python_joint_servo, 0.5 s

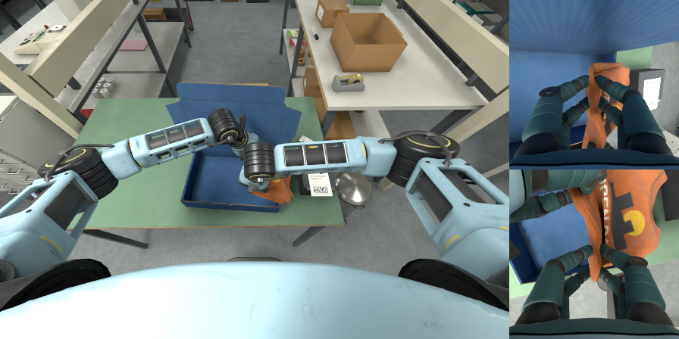R joints 67 22 -94 113 -130 84 22, 386 2 151, 25 5 -97, -30 -95 -13, 4, tips 18 -8 131, 19 12 132, -19 9 132, -19 -10 130. L joints 58 28 -78 96 -123 62 -25, 497 -6 152, 25 -37 -89, -7 -93 36, 2, tips 19 7 131, 19 -12 131, -19 -9 131, -19 9 132. Torso joints 815. Base. Head 0 60. Camera 121 0 698, 50 0 -87, 0 -100 0
right.servo_j([1.163, 0.386, -1.648, 1.964, -2.273, 1.468, 0.381])
right.gripper.move(0.004)
right.move_thumb(0.018, -0.008, 0.131)
right.move_index(0.019, 0.012, 0.132)
right.move_middle(-0.019, 0.009, 0.132)
right.move_ring(-0.019, -0.010, 0.130)
left.servo_j([1.008, 0.489, -1.367, 1.672, -2.154, 1.088, -0.432])
left.gripper.move(0.002)
left.move_thumb(0.019, 0.007, 0.131)
left.move_index(0.019, -0.012, 0.131)
left.move_middle(-0.019, -0.009, 0.131)
left.move_ring(-0.019, 0.009, 0.132)
torso.move(0.815)
base.move(0.000, 0.000, 0.000)
head.move(0.000, 1.050)

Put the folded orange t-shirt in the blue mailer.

right.servo_j([1.124, 0.274, -1.675, 1.825, -2.313, 1.429, 0.385])
right.gripper.move(0.000)
right.move_thumb(0.019, 0.016, 0.117)
right.move_index(0.019, -0.025, 0.107)
right.move_middle(-0.019, -0.026, 0.108)
right.move_ring(-0.019, 0.021, 0.110)
left.servo_j([0.966, 0.553, -1.375, 1.653, -2.146, 1.016, -0.501])
left.gripper.move(0.000)
left.move_thumb(0.019, -0.018, 0.116)
left.move_index(0.019, 0.023, 0.108)
left.move_middle(-0.019, 0.026, 0.106)
left.move_ring(-0.019, -0.025, 0.107)
head.move(-0.002, 1.049)
